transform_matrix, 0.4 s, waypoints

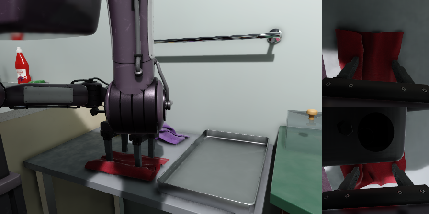R 361 -51 749, -8 0 -100, 100 0 -8, 75. L 361 61 749, -7 0 -100, 100 -1 -7, 77. Base. Camera -257 -432 1104, 86 44 -25, 44 -90 -4
right matrix: 0.000 0.997 -0.077 0.361 1.000 0.000 0.002 -0.051 0.002 -0.077 -0.997 0.749; gripper: 0.075
left matrix: 0.006 0.997 -0.072 0.361 1.000 -0.006 -0.004 0.061 -0.004 -0.072 -0.997 0.749; gripper: 0.077
base: 0.000 0.000 0.000

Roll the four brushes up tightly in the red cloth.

right matrix: 0.005 0.988 -0.157 0.362 1.000 -0.005 0.001 -0.052 0.000 -0.157 -0.988 0.744; gripper: 0.078
left matrix: 0.006 0.988 -0.154 0.362 1.000 -0.007 -0.002 0.061 -0.003 -0.154 -0.988 0.743
